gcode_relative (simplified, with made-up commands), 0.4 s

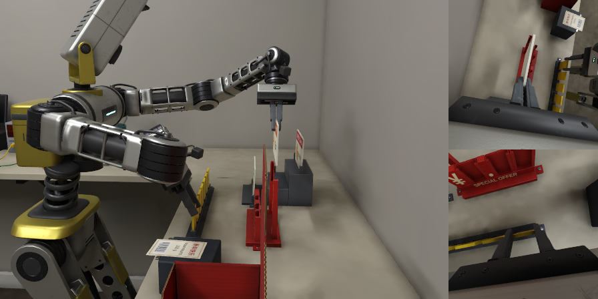R 344 -56 929, 45 0 -89, 0 -100 0, 43. L 564 70 1129, -1 -47 -88, -100 1 0, 3. Base. Camera 487 -1107 1331, -6 97 -22, 100 6 0

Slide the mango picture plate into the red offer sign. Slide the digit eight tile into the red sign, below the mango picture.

T1 G91 G1 X0.0 Y0.0 Z0.0 A0.0 B0.0 C0.0 S32.8
T2 G91 G1 X-6.0 Y-61.0 Z-2.5 A0.0 B0.0 C0.0 S0.0
